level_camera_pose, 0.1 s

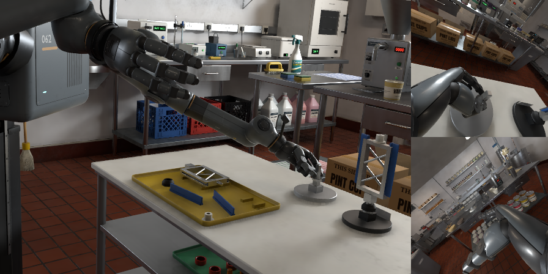R -19 81 758, 96 27 6, 6 4 -100, 96, tips 17 -13 122, 29 106 123, 6 107 125, -18 107 121. L 370 461 1452, 49 52 -70, -70 -25 -67, 3, tips 17 -32 123, 25 -59 124, 6 -45 64, -14 -43 57. Base. Camera 528, 2 25 97, 100 -7 0
R495520439596527506506504400096t500500500i500500500m500500500r500500500 L592615613549552430430475433003t500500500i500500500m500500500r500500500 B500500500

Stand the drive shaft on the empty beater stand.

L592615613549552430430475433000t507475491i498523489
